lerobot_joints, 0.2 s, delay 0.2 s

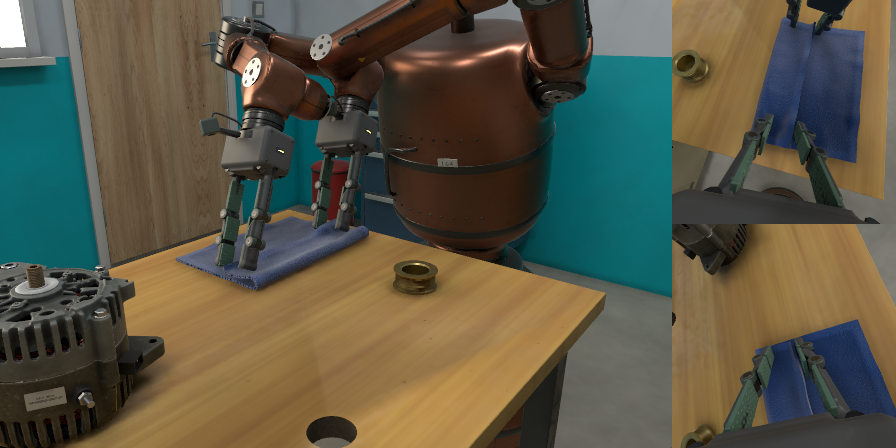R joints 111 35 -90 84 75 -59 -98, 837 56 795, 47 18 -86, 1 -98 -20, 40. L joints 130 44 -105 107 -97 73 -92, 623 54 794, 48 17 -86, 0 -98 -20, 40. Torso joints 169. Camera 1341 660 1103, -73 -61 -32, -64 77 0
{"right_j1.pos": 110.6, "right_j2.pos": 35.2, "right_j3.pos": -89.8, "right_j4.pos": 83.8, "right_j5.pos": 74.9, "right_j6.pos": -59.1, "right_j7.pos": -97.7, "right_grip.pos": 29, "left_j1.pos": 130.1, "left_j2.pos": 44.1, "left_j3.pos": -105.2, "left_j4.pos": 106.9, "left_j5.pos": -97.1, "left_j6.pos": 72.6, "left_j7.pos": -92.2, "left_grip.pos": 29, "t1.pos": 169.4}

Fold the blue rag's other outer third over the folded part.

{"right_j1.pos": 112.8, "right_j2.pos": 39.5, "right_j3.pos": -89.8, "right_j4.pos": 86.5, "right_j5.pos": 77.3, "right_j6.pos": -63.0, "right_j7.pos": -101.5, "right_grip.pos": 29, "left_j1.pos": 132.1, "left_j2.pos": 41.7, "left_j3.pos": -102.6, "left_j4.pos": 103.3, "left_j5.pos": -93.1, "left_j6.pos": 71.9, "left_j7.pos": -92.0, "left_grip.pos": 29, "t1.pos": 169.0}
